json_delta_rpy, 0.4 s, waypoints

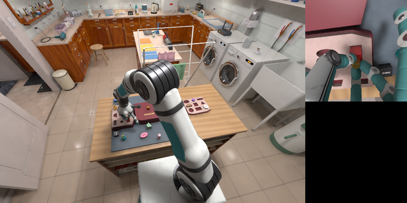R 526 266 109, 1 1 -100, -49 87 0, 9, tips 0 -12 146, 89 -29 145, 7 10 147, -7 10 146, -90 -30 145. Base. Camera 19 174 839, 64 -13 -76, -19 -98 0

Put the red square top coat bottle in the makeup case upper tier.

{"arm": {"position": {"x": 0.4, "y": 0.3, "z": -8.5}, "grip": 0.00, "thumb": {"thumb_x": 0.0, "thumb_y": 15.2, "thumb_z": -9.2}, "index": {"index_x": 0.4, "index_y": -0.2, "index_z": 0.0}, "middle": {"middle_x": -8.7, "middle_y": -11.4, "middle_z": -8.3}, "ring": {"ring_x": 8.4, "ring_y": -11.2, "ring_z": -8.1}, "little": {"little_x": 0.1, "little_y": -0.1, "little_z": 0.1}}}
